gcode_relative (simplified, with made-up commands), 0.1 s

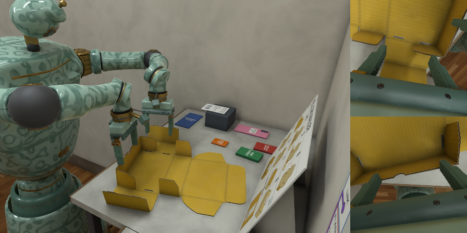R 450 -20 861, 7 1 -100, 6 -100 0, 110. L 510 117 878, 4 -7 -100, -100 -7 -3, 79. Base. Camera 814 -658 1335, -27 86 -43, 95 30 1

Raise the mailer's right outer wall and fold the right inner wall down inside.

T2 G91 G1 X2.6 Y0.5 Z1.2 A0.0 B0.3 C-0.2 S94.3
